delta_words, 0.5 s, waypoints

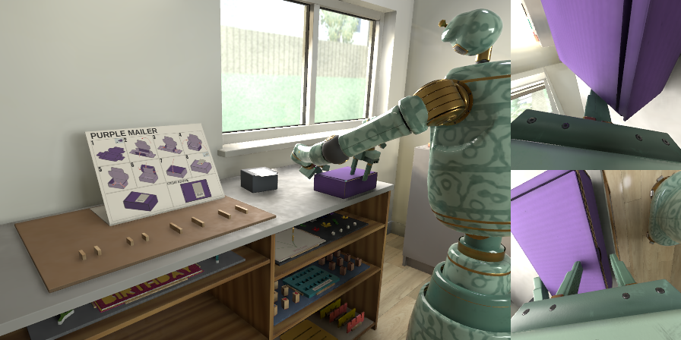R 434 357 1403, -14 98 16, 63 21 -74, 51. L 292 374 1503, 50 53 68, -62 77 -15, 0. Base. Camera 440, 0 23 97, 100 -1 0

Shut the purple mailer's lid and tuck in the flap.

R right 1 down 8 tipnear 1 tipright 1 close 1 L left 1 down 1 away 1 B500500500
